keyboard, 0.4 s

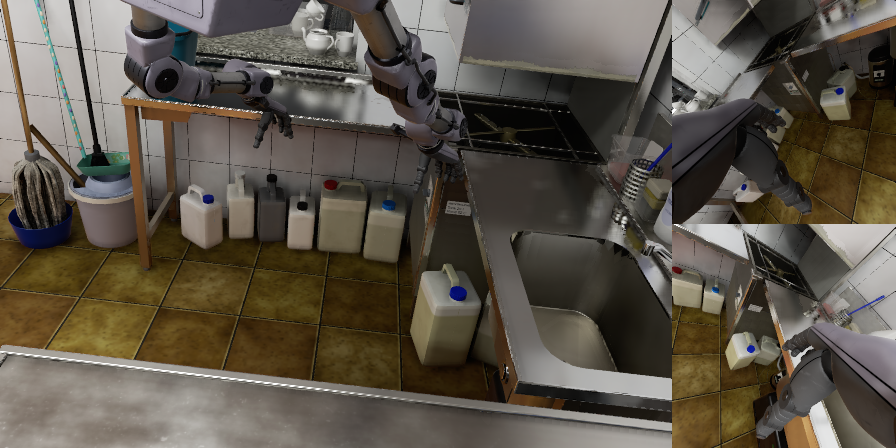R 307 716 1362, 0 100 0, 68 0 73, 96, tips 15 -12 123, 26 105 124, 5 106 125, -16 106 122, -40 102 103. L -111 716 1543, 0 100 0, -68 0 -73, 96, tips 15 12 123, 26 -105 124, 5 -106 125, -16 -106 122, -40 -102 103. Base. Camera 1690, 5 54 84, 100 -9 0

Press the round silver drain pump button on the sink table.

B 1 2 0.7
